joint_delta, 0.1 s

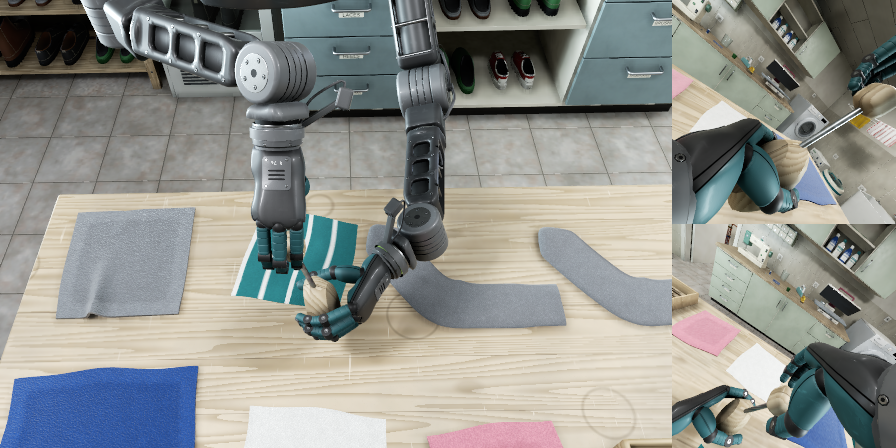R joints 98 -2 -83 47 -119 78 -125, 712 45 288, 0 0 -100, 100 -8 0, 52, tips 15 13 125, 21 80 125, 4 81 126, -12 81 122. L joints 38 10 -17 61 88 -46 12, 713 49 126, -1 -98 -20, -100 1 0, 44, tips 16 -19 123, 21 -77 124, 4 -77 124, -13 -81 121. Torso joints 540. Base. Camera 1162 93 932, -59 1 -80, 4 100 -2

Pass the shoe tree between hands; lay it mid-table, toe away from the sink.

R516562508592511534519500t500500500i500501500m500500500r500500500 L515525483507469490525485t502469492i499523495m500510498r501506499 B500500500
